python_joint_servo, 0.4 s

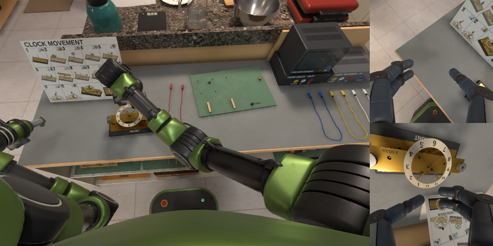R joints -45 38 73 -27 -110 -66, 548 214 140, 12 35 -93, -30 90 30, 23, tips 0 -20 129, 12 20 131, -12 20 131. L joints 59 3 132 49 -106 91, 388 535 215, 39 38 -84, 70 -71 0, 67, tips 0 43 145, 12 -41 147, -12 -41 147. Torso joints 617. Base. Camera 95 -2 802, 44 -3 -90, -7 -100 0
right.servo_j([-0.786, 0.655, 1.274, -0.464, -1.913, -1.153])
right.gripper.move(0.023)
right.move_thumb(0.000, -0.020, 0.129)
right.move_index(0.012, 0.020, 0.131)
right.move_middle(-0.012, 0.020, 0.131)
left.servo_j([1.023, 0.052, 2.308, 0.857, -1.852, 1.586])
left.gripper.move(0.067)
left.move_thumb(0.000, 0.043, 0.145)
left.move_index(0.012, -0.041, 0.147)
left.move_middle(-0.012, -0.041, 0.147)
torso.move(0.617)
base.move(0.000, 0.000, 0.000)

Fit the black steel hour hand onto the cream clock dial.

right.servo_j([-0.658, 0.621, 1.255, -0.288, -1.914, -0.721])
right.move_index(0.012, 0.019, 0.131)
right.move_middle(-0.012, 0.021, 0.130)
left.gripper.move(0.066)
left.move_thumb(0.000, 0.042, 0.145)
left.move_index(0.012, -0.041, 0.146)
left.move_middle(-0.012, -0.041, 0.146)
